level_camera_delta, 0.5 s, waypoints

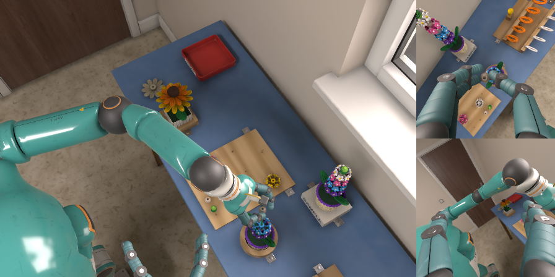R -121 796 196, -22 7 97, 89 43 17, 126, tips 0 -75 146, 12 74 147, -12 74 147. L 80 984 327, 53 85 -5, -43 22 -88, 11, tips 0 14 145, 12 -13 146, -12 -15 147. Base. Camera 2014, -5 88 47, 100 5 0

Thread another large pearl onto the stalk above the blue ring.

R500500500 L503516491501500499489t500497499i500500500m500505499 B500500500
